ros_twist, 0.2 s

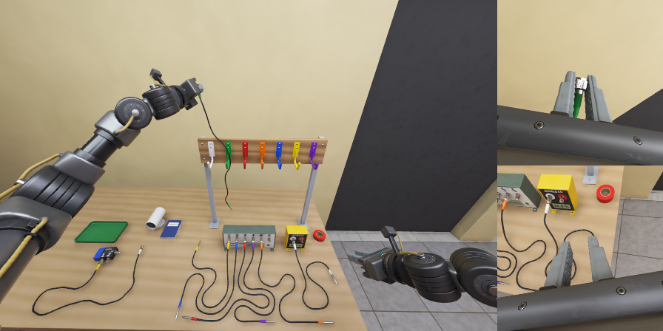R 492 -347 229, 67 23 -71, 33 -94 0, 22. L 850 183 677, 97 -24 2, -21 -83 52, 14. Base. Head 0 31. Camera 140 0 787, 85 0 -52, 0 -100 0

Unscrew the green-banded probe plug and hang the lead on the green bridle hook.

right_twist: {linear: {x: 0.000, y: 0.000, z: 0.000}, angular: {x: 0.00, y: 0.00, z: 0.00}}
right_gripper: {position: 0.022}
left_twist: {linear: {x: -0.002, y: 0.014, z: -0.024}, angular: {x: 0.00, y: 0.03, z: 0.04}}
left_gripper: {position: 0.000}
cmd_vel: {linear: {x: 0.000, y: 0.000}, angular: {z: 0.00}}
head: {pan: 0.00, tilt: 0.00}
